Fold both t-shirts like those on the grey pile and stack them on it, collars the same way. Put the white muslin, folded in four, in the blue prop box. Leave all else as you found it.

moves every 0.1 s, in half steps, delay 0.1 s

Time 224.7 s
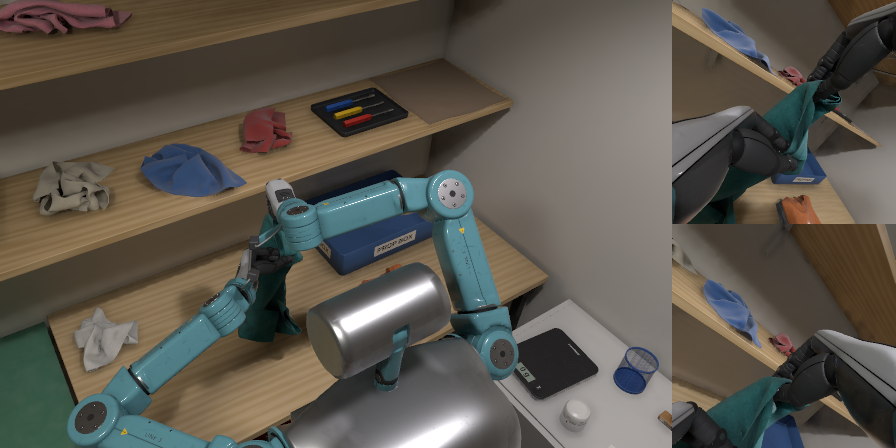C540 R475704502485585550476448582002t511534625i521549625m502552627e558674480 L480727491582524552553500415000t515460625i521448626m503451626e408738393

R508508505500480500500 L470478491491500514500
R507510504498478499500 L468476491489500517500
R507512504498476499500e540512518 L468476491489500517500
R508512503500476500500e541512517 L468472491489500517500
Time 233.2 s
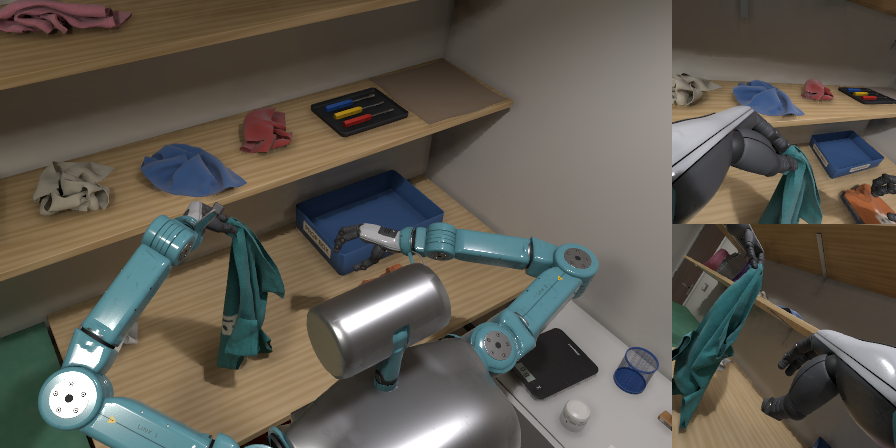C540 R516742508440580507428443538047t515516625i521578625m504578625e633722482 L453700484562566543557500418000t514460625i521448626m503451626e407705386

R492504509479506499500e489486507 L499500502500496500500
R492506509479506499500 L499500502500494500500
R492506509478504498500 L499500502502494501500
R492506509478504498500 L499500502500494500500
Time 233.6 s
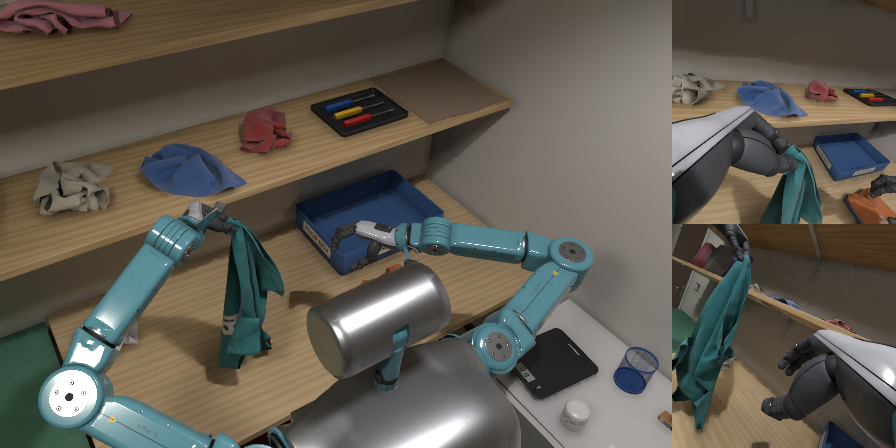C540 R514742509441581497429450549047t515516625i521578625m504578625e630720484 L453700484560566545560500420000t514460625i521448626m503451626e408704386

R490506508478506498500 L499498502500494500500
R489506507477506499500 L499498502500494500500
R490506508477506499500
R489506507475506498500 L499500502500494500500
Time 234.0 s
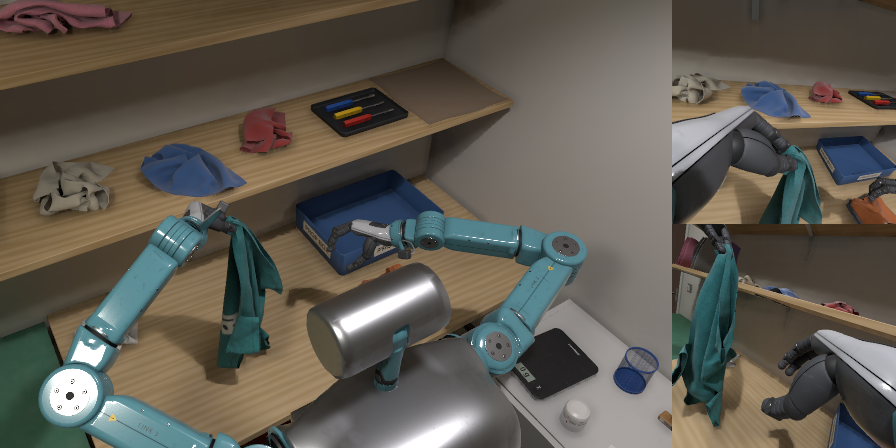C540 R512744510442580485430460560047t515516625i521578625m504578625e627718486 L452700485558566548564500423000t514460625i521448626m503451626e408703386

R487506509476506497500 L501500503500494500500
R487506506476506497500 L501500503500494500500
R487508506475506498500 L499500502500494500500
R487508506475506498500 L499500502500494500500
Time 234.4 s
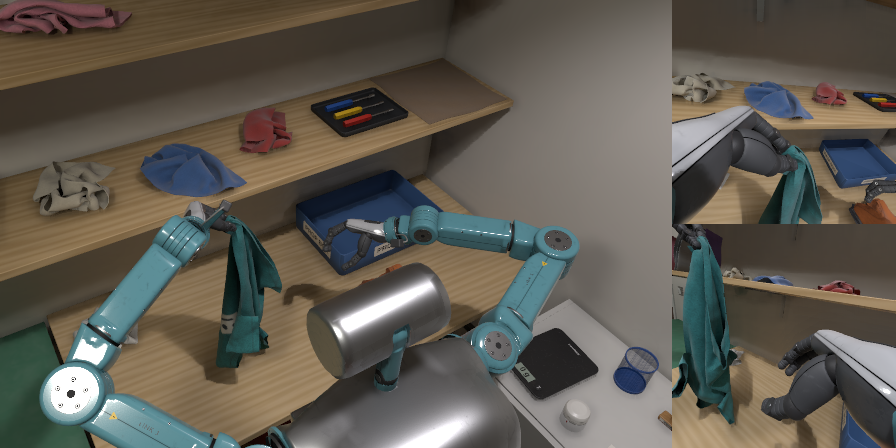C540 R509745511442577473432474569047t515516625i521578625m504578625e624717489 L452700485556566550567500426000t514460625i521448626m503451626e408702386

R487506506475506498500 L498500503499494502500
R488506504475506498500 L498500503499494502500
R488508504477506499500 L499500502500494500500
R486508503477506499500e485494509 L499500502502494501500
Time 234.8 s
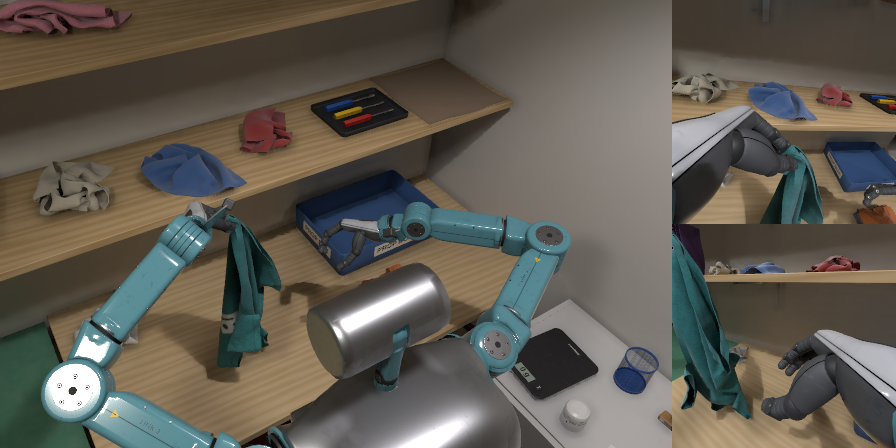C540 R506746512442572461435488575047t515516625i521578625m504578625e620716492 L452700486553567552570500429000t514460625i521448626m503451626e409701387

R488508504477508499500e486492508 L499498502502494501500
R487508501484512506500e496496502 L499498502500494500500
R488510500490516512500e504498498 L498500503498492499500
R489508498492518516500e504502498 L498500503500492500500
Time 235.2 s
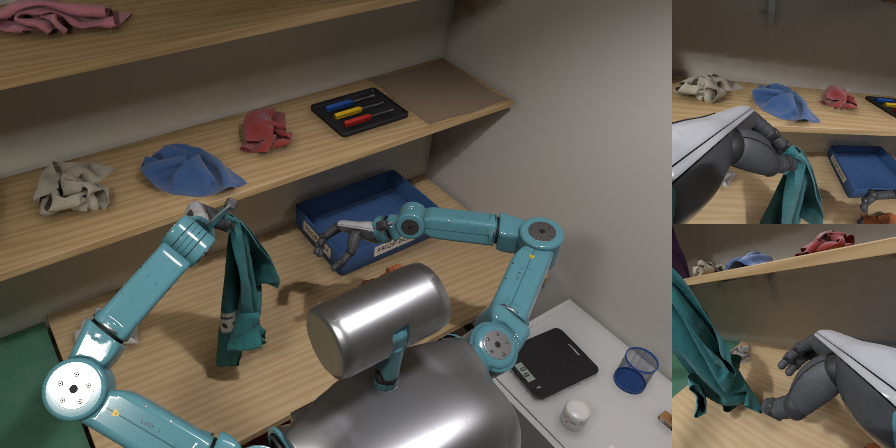C540 R503748512438564454440500580047t515516625i521578625m504578625e617715493 L451700486551566555573500432000t514460625i521448626m503451626e409701387

R488508497494518517500e503504499 L499500502500492500500
R486508496494516517500e499506502 L499500502500494500500
R484508495492516516500 L498500503500494500500
R484510495493516515500 L498500503500494500500
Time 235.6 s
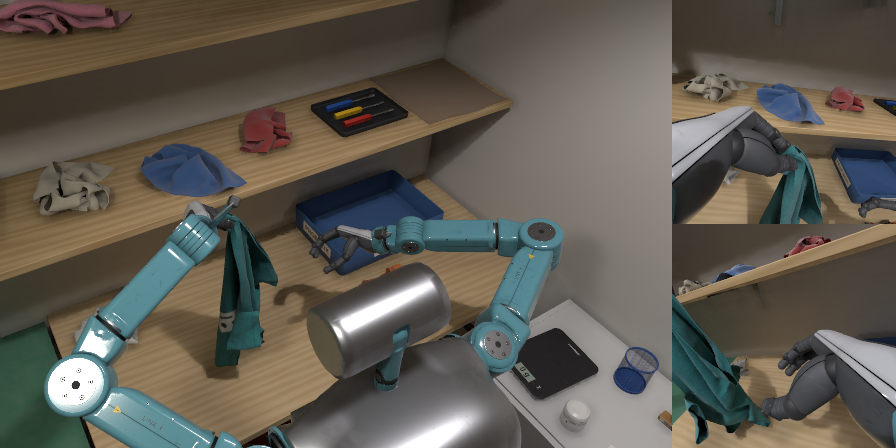C540 R500749512426554460451497587047t515516625i521578625m504578625e618715493 L451700487548566557577500436000t514460625i521448626m503451627e410700388

R483508497493516515500 L498498503500492500500
R485506498493516515500 L500500504500494500500
R484506495495516516500 L500500504500494500500
R483506497495516516500 L498500503500494500500
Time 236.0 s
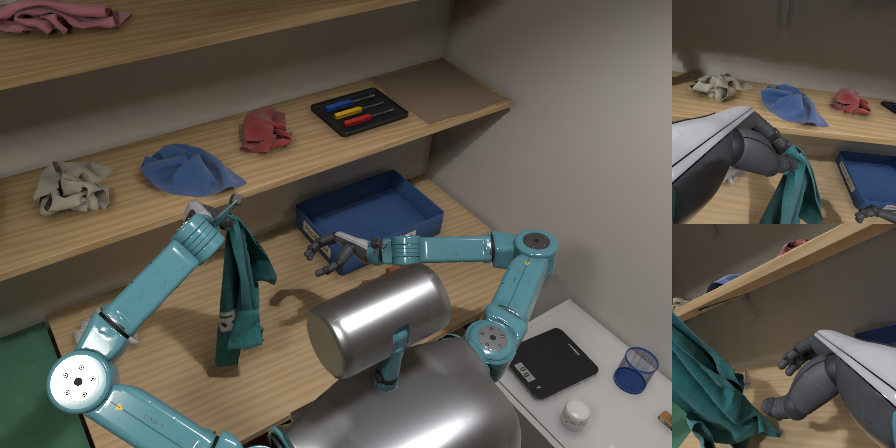C540 R496751511416543466461497592047t515516625i521578625m504578625e617725494 L450700488545566560580500440000t514460625i521448626m503451627e411699389

R483506497493514515500 L499500502502494501500
R484506495494514513500 L499500502500494500500
R484506495494514513500 L499500502500494500500
R484506495495512511500 L498500503500494500500e504490500
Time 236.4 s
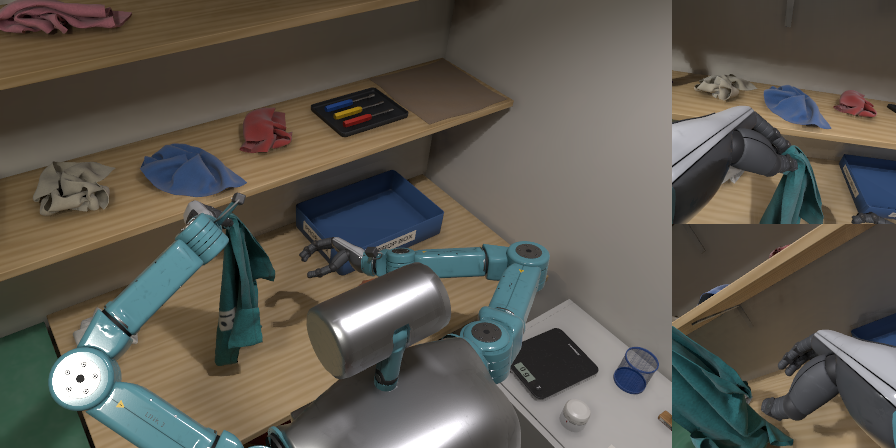C540 R493752511409533474472498596047t515516625i521578625m504578625e615734495 L450700489542566562582500443000t514460625i521448626m503451627e411698390

R484506495495512511500 L498500503500496500500
R485506493495510511500 L499498502500496500500
R489506495496510510500e487540499 L499500502500496500500
R492504497498506506500
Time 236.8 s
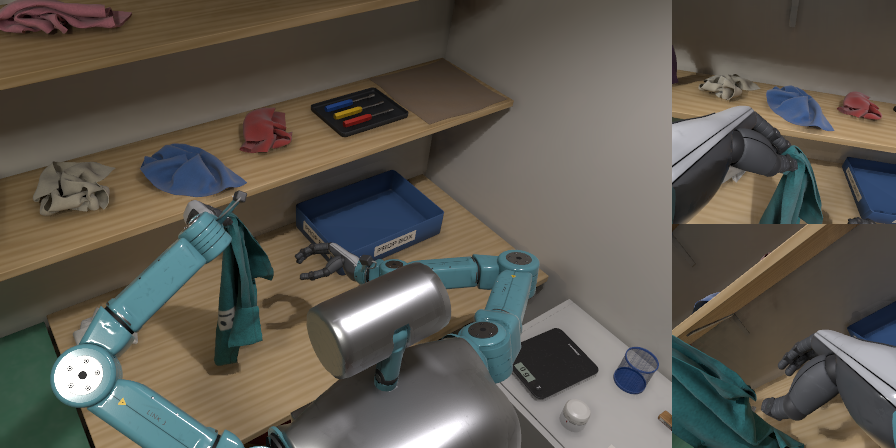C540 R489753510405524481481500598047t515516625i521578625m504578625e611741496 L450700489540566563584500446000t514460625i521448626m503451627e412697390

R498502499
hold
hold
hold
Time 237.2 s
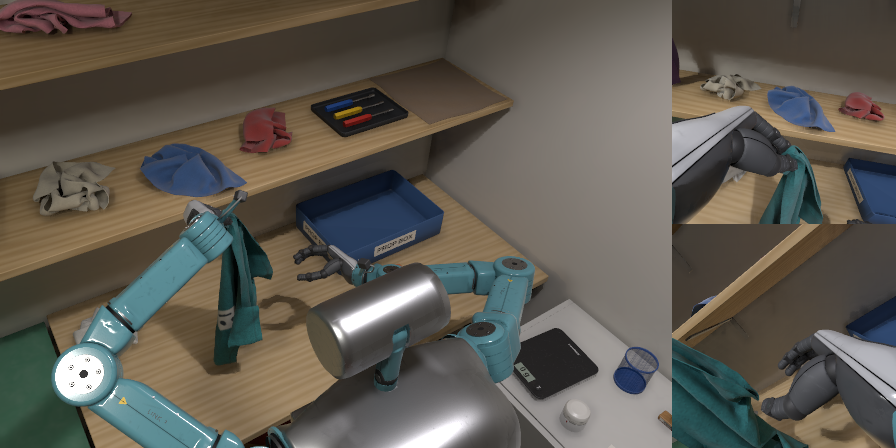C540 R488753510404522484483500599047t515516625i521578625m504578625e610745495 L450700489540566564585500447000t514460625i521448626m503451627e412697391

hold
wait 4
R492498497
R482498495
R475498494e475518506
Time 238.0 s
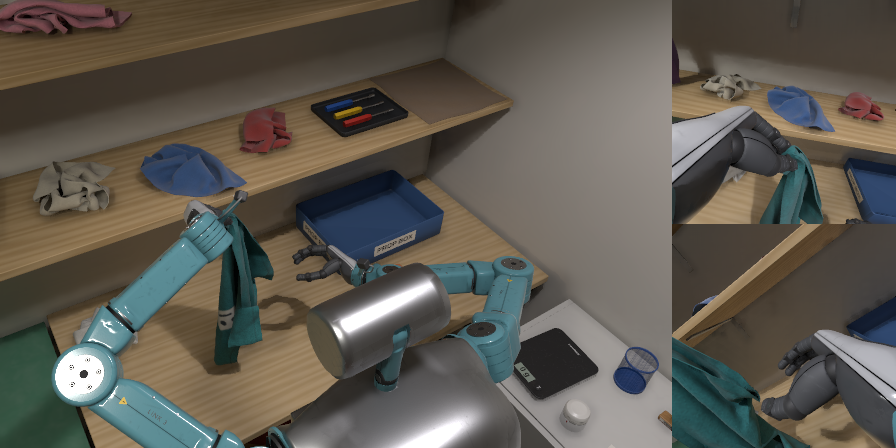C540 R487753509404522483483500599047t515516625i521578625m504578625e610745496 L450700489540566564585500447000t514460625i521448626m503451627e412697390

R475500494e472524503
R474500493e467526503
R471500493500502500500e467526503
R468500494e465522504
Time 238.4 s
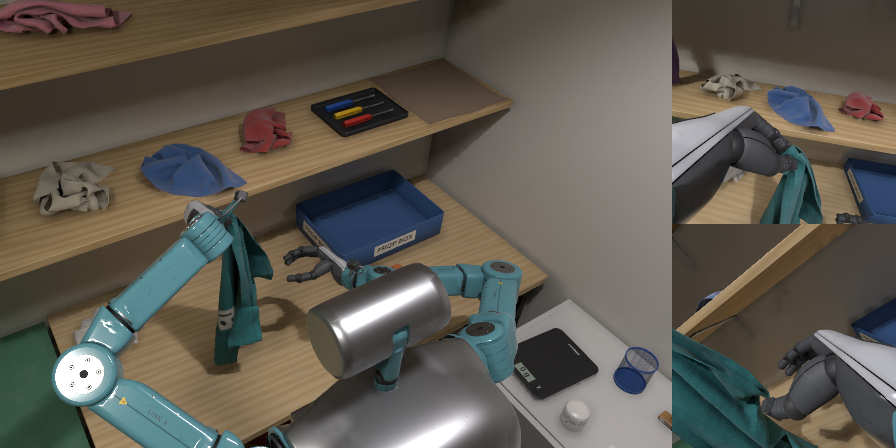C540 R482752508404522484483500599047t515516625i521578625m504578625e604749497 L450700489540566564585500447000t514460625i521448626m503451627e412697390

R468500494
R470502495
R470504495
R473504495
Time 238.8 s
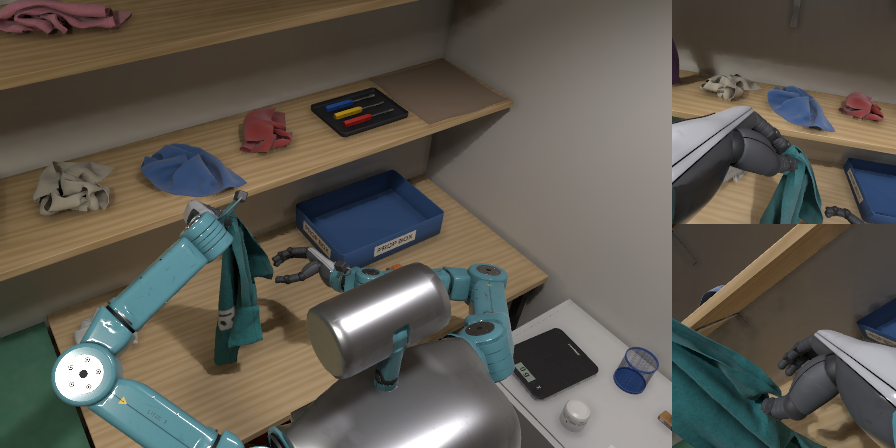C540 R475753507404522484484500599047t515516625i521578625m504578625e597753498 L450700489540566564585500447000t514460625i521448626m503451627e412697390

R474504496
R477504495
R481504497
R488504500
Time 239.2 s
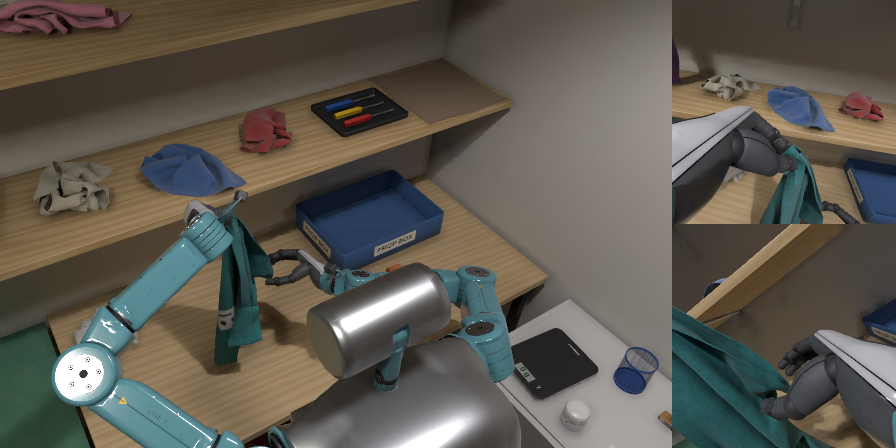C540 R470754506404522484484500599047t515516625i521578625m504578625e591755498 L450700489540566564585500447000t514460625i521448626m503451627e412697390

hold
hold
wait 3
R500496500t500503500i500497500m500497500
R500494500t500505500i500495500m500495500
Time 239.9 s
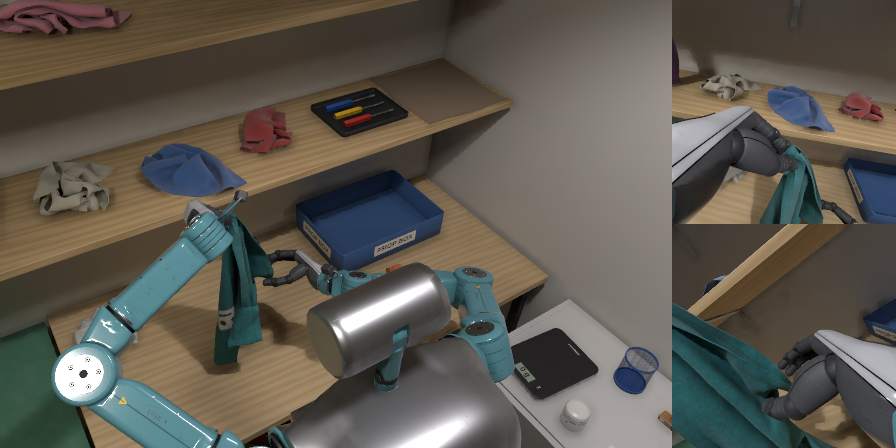C540 R469754506404522484484500599047t515516625i521578625m504578625e589756498 L450700489540566564585500447000t514460625i521448626m503451627e412697390

R500492500t500505500i500495500m500495500
R500494500t500505500i500495500m500495500
R500496500t500505500i500495500m500495500
Rt500504500i500495500m500495500
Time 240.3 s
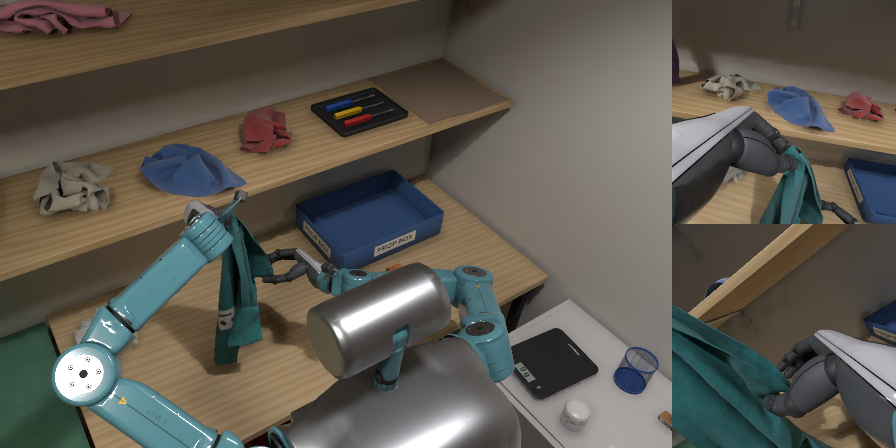C540 R469753506404522484484500599036t515521625i521572625m504572625e589755498 L450700489540566564585500447000t514460625i521448626m503451627e412697390

Rt500505500i500495500m500495500
Rt500505500i500495500m500495500
Rt500505500i500495500m500495500
Rt499505500i500494500m500495500
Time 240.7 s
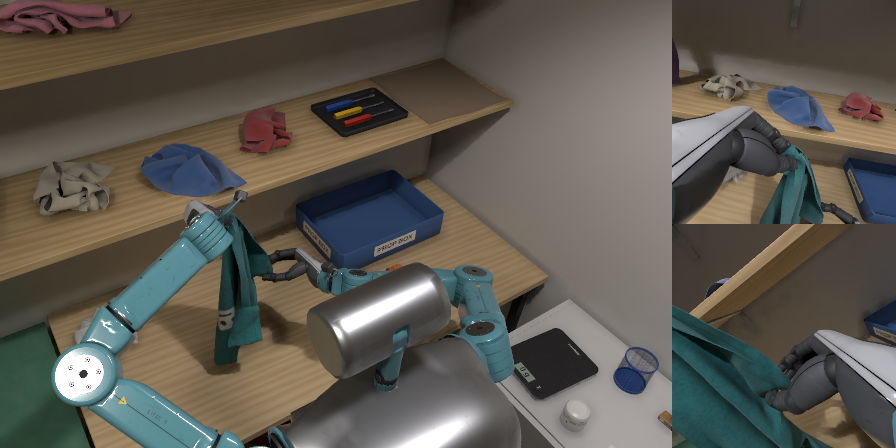C540 R469753506404522484484500599024t516527625i521566626m504566625e589755498 L450700489540566564585500447000t514460625i521448626m503451627e412697390

Rt499505500i500494500m500495500
Rt500505500i500494500m500495500
Rt500506500i500494500m500494500
Rt500506500i500494500m500494500
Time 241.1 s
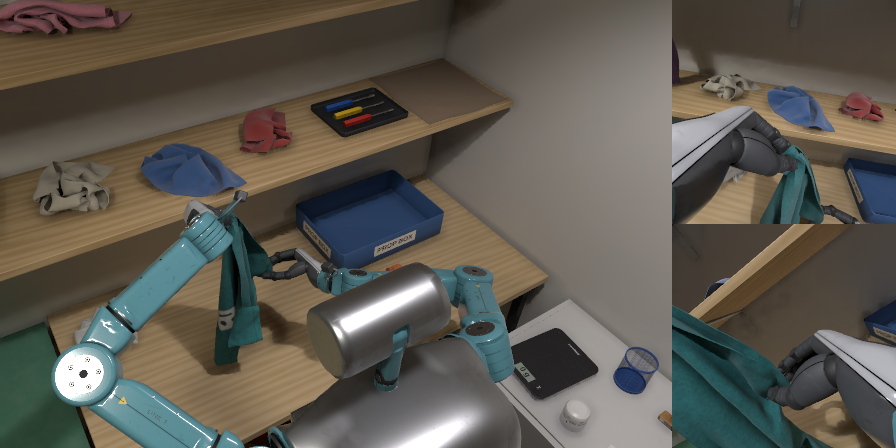C540 R469753506404522484484500599011t515533625i521559626m504560626e589755498 L450700489540566564585500447000t514460625i521448626m503451627e412697390

Rt500506500i500494500m500494500
Rt500506499i500493499m500494499
Rt500506499i500493498m500494499
Rt500508499m500494499
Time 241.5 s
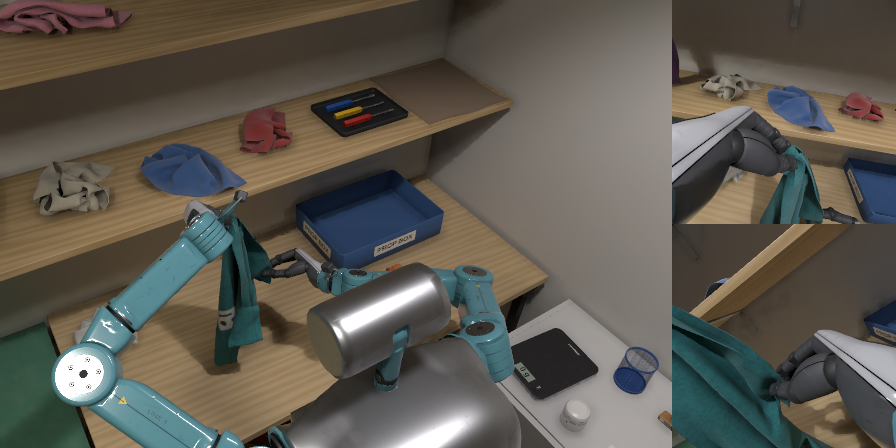C540 R469753506404522484484500599000t515538625i521553626m504553626e589755498 L450700489540566564585500447000t514460625i521448626m503451627e412697390

Rt501510497i499493498m500498499
Rt502523491i498484494m500494496
Rt504535482i497476488m501489493
Rt505538480i497474487m501488493
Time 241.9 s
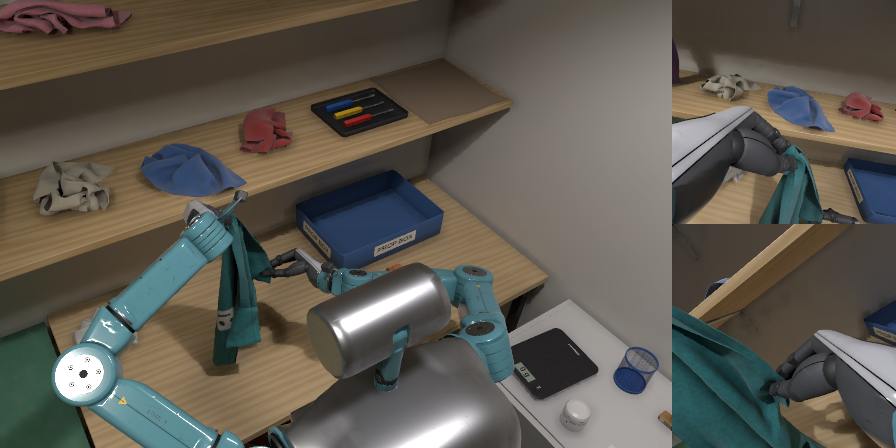C540 R469753506404522484484500599000t515539625i521551626m504550625e589755498 L450700489540566564585500447000t514460625i521448626m503451627e412697390

hold
hold
Rm499489494
hold
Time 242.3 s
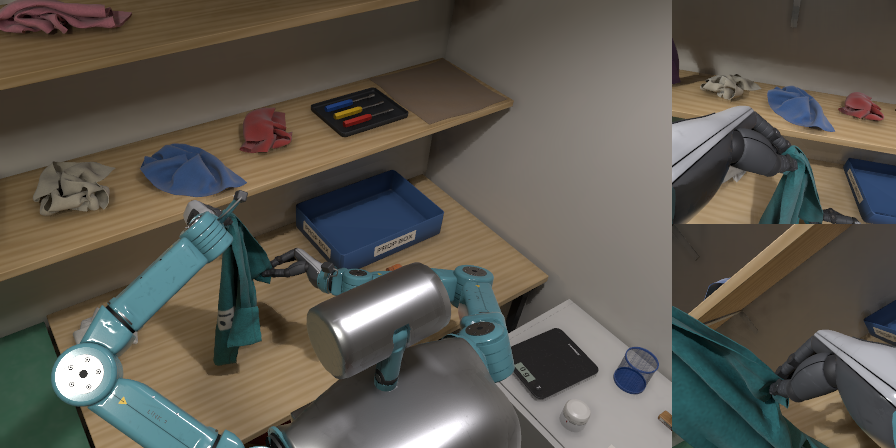C540 R469753506404522484484500599000t515539625i521550626m506549625e589755498 L450700489540566564585500447000t514460625i521448626m503451627e412697390

hold
hold
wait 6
R508492503499498497500 L499500497500502500500
R516486508500494493500e520466510 L500500496499504502500
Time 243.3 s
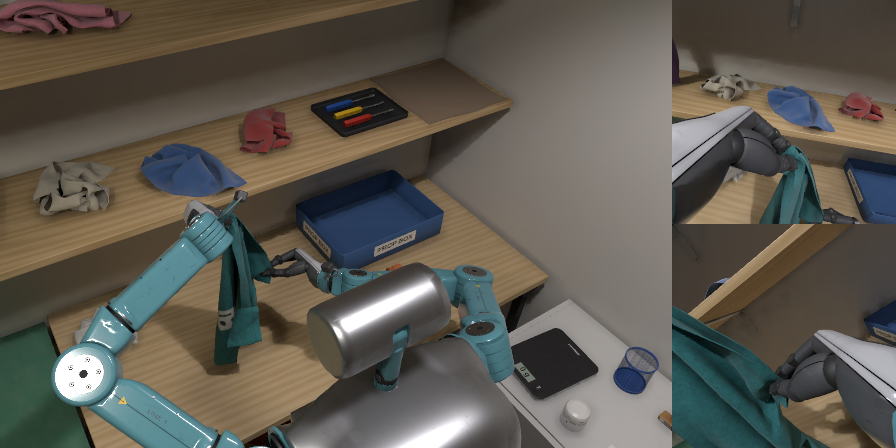C540 R469753506404522484484500599000t515539625i522550626m508549625e589755498 L450700489540566563585500447000t514460625i521448626m503451627e412697390

R522482509503494492500e526456512 L500500496499506502500
R524480511503494492500e528458508 L500498496499506502500
R524476511502492489500 L500498496497506501500
R525474509502492489500 L502498494497508501500
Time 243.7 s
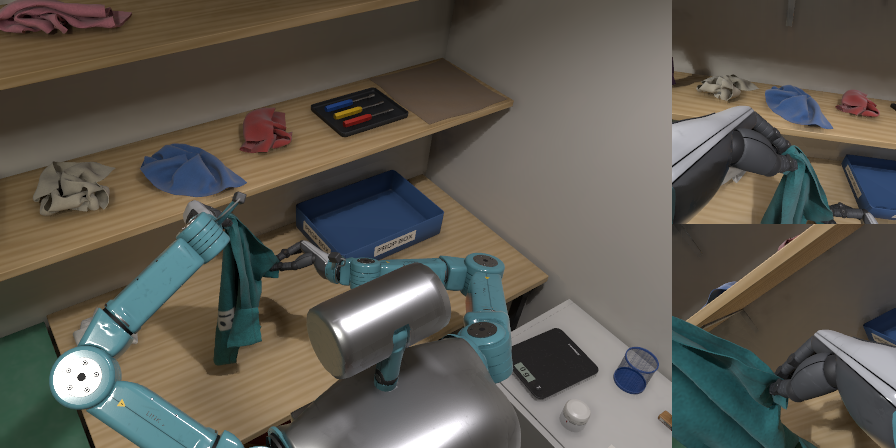C540 R473749508406528480479500598000t515539625i522550626m508549625e594748500 L450700488542567561582501443000t514460625i521448626m503451627e412697390

R528474508502492489500 L502500494499508502500
R527472510502492489500 L500500493499508502500
R527470510503490488500 L501500491497508501500
R527470510503490488500 L500498493497508501500
